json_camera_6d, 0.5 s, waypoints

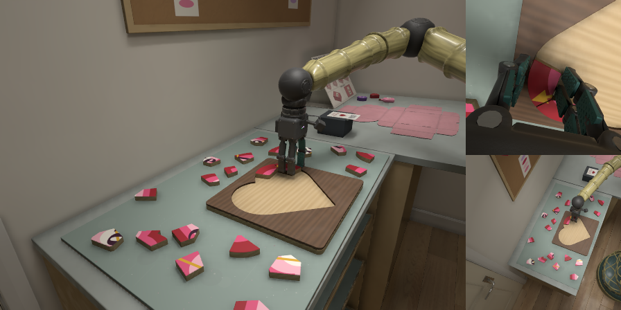R 173 26 844, 4 91 40, -60 35 -72, 50. Camera 417, -4 -92 -40
{"arm": {"position": [0.173, 0.026, 0.844], "rotation": [0.797, 0.213, -0.565, -0.603, 0.345, -0.719], "gripper": 0.050}}

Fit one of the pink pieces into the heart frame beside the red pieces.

{"arm": {"position": [0.147, 0.024, 0.804], "rotation": [0.774, 0.226, -0.591, -0.631, 0.335, -0.699], "gripper": 0.050}}
